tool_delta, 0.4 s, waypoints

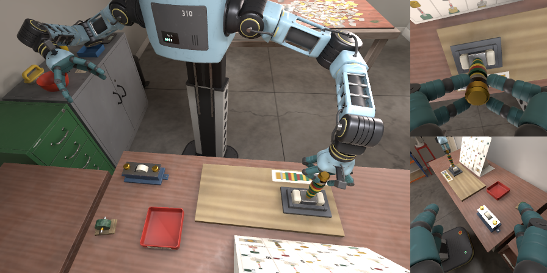R -414 391 568, 67 55 -50, -66 12 -74, 112, tips 19 -66 131, 19 66 131, -19 66 131, -19 -66 131. L 318 584 309, -1 100 0, -96 -1 30, 19, tips 19 17 109, 19 -18 109, -19 -18 109, -19 18 109. Base. Camera 775, -4 76 64, 100 6 0

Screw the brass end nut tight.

R500500500 L500500500501500383499t500500500i500501500m500501500r500499500 B500500500
